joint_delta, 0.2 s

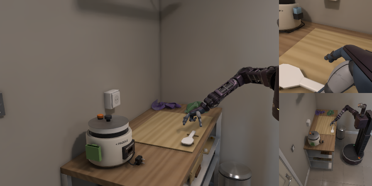R joints 71 80 -101 112 -139 18 -89, 470 -272 87, 15 55 -82, 97 -26 0, 81, tips 13 -11 103, 20 86 105, 5 89 105, -8 34 55, -18 33 50. Torso joints 691. Base. Camera 496 1088 588, 20 -95 -22, -98 -20 -3

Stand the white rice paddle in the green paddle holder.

R484494508497475499522500t500504501i500501499m500498500r500500499l500500500 B500500500
